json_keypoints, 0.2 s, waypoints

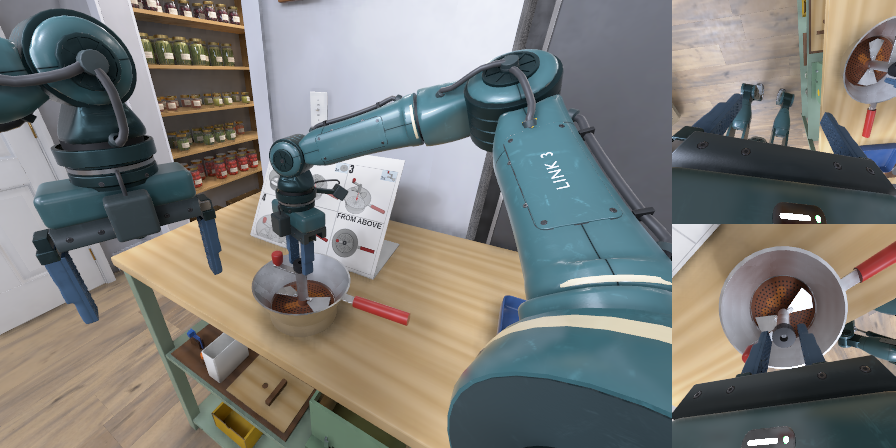R 499 -291 126, -1 1 -100, -100 1 1, 38. L 412 -60 251, 0 0 -100, 0 -100 0, 110. Base. Camera 100 -57 453, 69 -56 -47, -63 -78 0
{"right": {"points": [500.2, -292.2, 246.4, 527.8, -291.2, 126.1, 470.0, -290.8, 126.7]}, "left": {"points": [412.4, -59.8, 371.0, 412.4, -124.8, 251.0, 412.4, 5.2, 251.0]}, "base": [0.0, 0.0, 0.000]}

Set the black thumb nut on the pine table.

{"right": {"points": [499.7, -290.9, 246.4, 519.3, -290.3, 126.3, 478.5, -291.5, 126.6]}, "left": {"points": [412.4, -59.8, 370.9, 412.4, -124.9, 250.9, 412.3, 5.1, 250.9]}, "base": [0.0, 0.1, 0.000]}
